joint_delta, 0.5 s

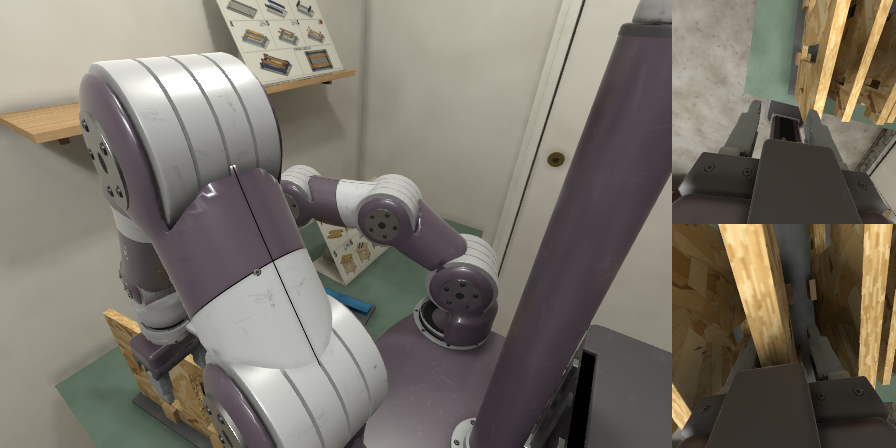R joints -17 53 25 61 -3 31 10, 568 -38 1005, 16 3 -99, 16 -99 0, 55. L joints -7 1 17 126 -3 28 15, 360 157 1191, 12 1 -99, 8 -100 0, 55. Torso joints 894. Base. Camera -37 283 1678, 51 -68 -52, -80 -60 0

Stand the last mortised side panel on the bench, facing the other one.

R499500500500500501501445 B500500500
